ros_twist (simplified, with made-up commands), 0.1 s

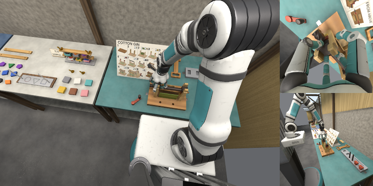R 445 138 978, 1 1 -100, 0 -100 -1, 38, tips 0 -26 147, 51 -17 147, 16 23 147, -16 23 147, -51 -16 147. Base. Camera 3 198 1723, 43 7 -90, 16 -99 0

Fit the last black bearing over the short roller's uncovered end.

twist: {linear: {x: 0.000, y: 0.000, z: 0.000}, angular: {x: 0.00, y: 0.00, z: 0.00}}
gripper: {position: 0.024}
thumb: {thumb_x: 0.000, thumb_y: 0.000, thumb_z: 0.000}
index: {index_x: 0.000, index_y: 0.000, index_z: 0.000}
middle: {middle_x: 0.000, middle_y: 0.000, middle_z: 0.000}
ring: {ring_x: 0.000, ring_y: 0.000, ring_z: 0.000}
little: {little_x: 0.000, little_y: 0.000, little_z: 0.000}
cmd_vel: {linear: {x: 0.000, y: 0.000}, angular: {z: 0.00}}
